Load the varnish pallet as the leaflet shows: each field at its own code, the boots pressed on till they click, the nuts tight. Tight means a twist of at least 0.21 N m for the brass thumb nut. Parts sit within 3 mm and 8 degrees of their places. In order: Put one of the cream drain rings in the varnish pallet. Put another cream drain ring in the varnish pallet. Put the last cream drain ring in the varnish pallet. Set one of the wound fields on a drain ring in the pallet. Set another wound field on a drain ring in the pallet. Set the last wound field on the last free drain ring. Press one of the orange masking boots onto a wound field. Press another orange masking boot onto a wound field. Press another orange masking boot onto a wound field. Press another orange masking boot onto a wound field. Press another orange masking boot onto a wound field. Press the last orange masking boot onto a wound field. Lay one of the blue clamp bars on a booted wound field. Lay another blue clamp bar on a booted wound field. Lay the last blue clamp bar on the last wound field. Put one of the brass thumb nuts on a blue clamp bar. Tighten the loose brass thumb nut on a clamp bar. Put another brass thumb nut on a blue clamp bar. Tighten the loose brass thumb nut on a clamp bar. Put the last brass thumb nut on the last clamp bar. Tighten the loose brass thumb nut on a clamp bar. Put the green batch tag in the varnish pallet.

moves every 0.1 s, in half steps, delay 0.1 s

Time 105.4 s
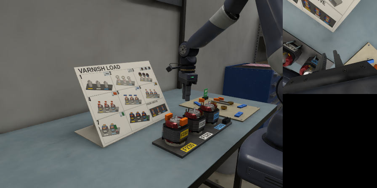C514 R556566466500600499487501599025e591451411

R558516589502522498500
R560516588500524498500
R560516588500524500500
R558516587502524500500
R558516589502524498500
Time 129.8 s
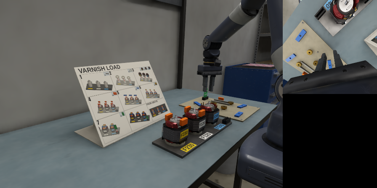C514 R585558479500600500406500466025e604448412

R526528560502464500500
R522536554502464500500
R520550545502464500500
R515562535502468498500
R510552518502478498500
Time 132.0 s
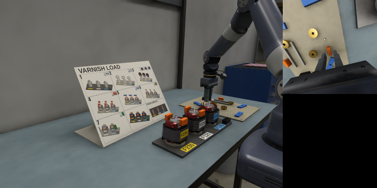C514 R592576495500600500429500429025e604461433

R503524496
R500518498500502500500
R500512498
hold
hold
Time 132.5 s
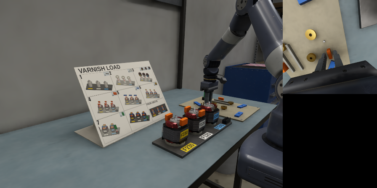C514 R593581495500600500428500430025e604463435

R502498498500500500475
hold
R500498500
hold
hold
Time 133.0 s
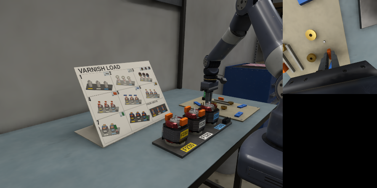C514 R593581495500600500428500430010e604463435

hold
hold
hold
R501482496500494500500
R497466492500488500500
R491458478500476500500
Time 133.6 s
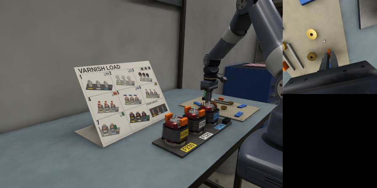C514 R593579494500600500431500428007e604463434

R485462467500466500500
R481466461500462500500
R482470457500462500500
R480474455500462500500
R478476454500462500500
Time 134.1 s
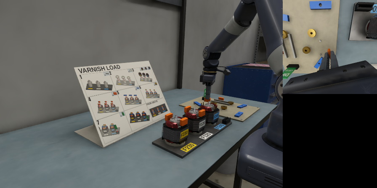C514 R588569485500600500457500410007e604455425

R476476454500462500500
R479476452500462500500
R479476452498462500500
R478478454498462500500
R476478454500462500500
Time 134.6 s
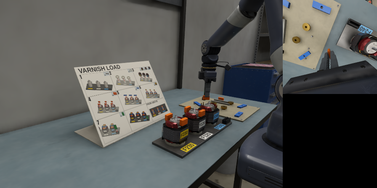C514 R582563472500600500492500400007e603449413

R477476452500462500500
R478476454500462500500
R478476454500462502500
R478478454500462502500
R478478454498462500500
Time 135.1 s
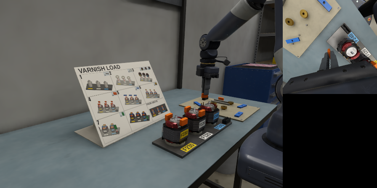C514 R575557460500600501529501404007e603445402

R480482455498462500500
R480486457500462500500
R481492461500462500500
R485500467500464500500
R491506480500476502500
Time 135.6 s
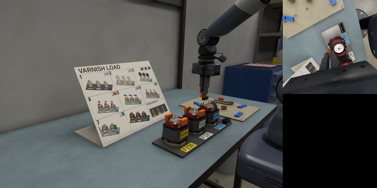C514 R570553448501600501561500421007e605442393

R495510491500486502500
R499508496498492500500
R500504498500496500500
hold
R500500500500500500500
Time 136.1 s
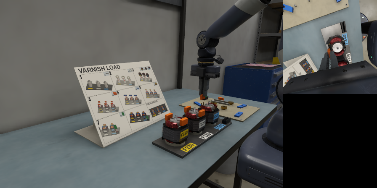C514 R569555446500600501569501428007e605442392

R500500500
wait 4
R502500500
hold
hold
hold
R502508502
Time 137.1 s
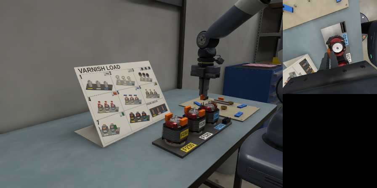C514 R569555446500600500569500428007e605442392

R502518502
R502522502
R502518500
R500516500
R500512500
